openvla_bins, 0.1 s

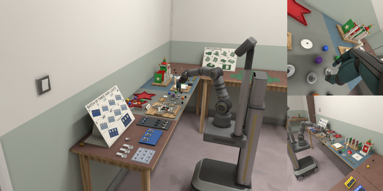R 328 -48 2259, 0 93 36, -29 -35 89, 17, tips 13 19 105, 13 60 105, 5 36 62. Base. Camera 1640, -1 -93 -37

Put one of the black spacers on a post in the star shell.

136 123 145 128 121 125 52 128 128 128 128 128 128 128 128 128 128 128 128
